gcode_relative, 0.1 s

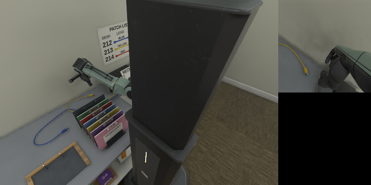R -70 670 939, 26 0 -97, 14 99 4, 18, tips 22 30 129, 23 82 130, 8 52 89, -13 48 80. Base. Camera -372 -145 1552, 53 51 -67, 69 -72 0

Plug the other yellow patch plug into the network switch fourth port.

G91 G1 X0.1 Y0.3 Z-4.6 A0.0 B0.0 C0.0 S18.3
